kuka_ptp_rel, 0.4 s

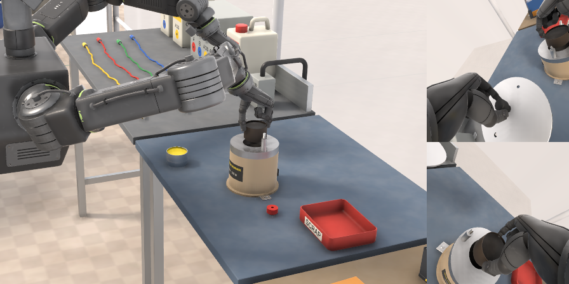R joints 114 33 -111 101 72 -65 75, 581 -102 164, 0 0 -100, 100 -2 0, 34, tips 13 8 105, 13 71 105, 6 37 56, -9 34 51, -18 33 46. L joints 122 39 -117 90 103 -49 19, 605 139 216, 0 0 -100, -87 49 0, 8, tips 13 -25 104, 13 -53 105, 6 -38 53, -9 -36 47, -18 -35 43. Torso joints 678. Base. Camera -124 -1529 836, 35 84 -41, 93 -37 2

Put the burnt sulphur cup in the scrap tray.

R: PTP_REL {A1 2.61, A2 5.74, A3 0.96, A4 -4.53, A5 4.06, A6 -1.88, A7 -8.64}
R: GRIP(18.5)
R: SET_middle({middle_x 0.0, middle_y 0.1, middle_z -2.3})
R: SET_ring({ring_x -0.2, ring_y 0.8, ring_z -2.3})
R: SET_little({little_x -0.4, little_y 1.0, little_z -1.0})
L: PTP_REL {A1 -0.13, A2 -0.15, A3 -0.02, A4 -0.16, A5 -0.01, A6 0.06, A7 -0.02}
L: GRIP(0.0)
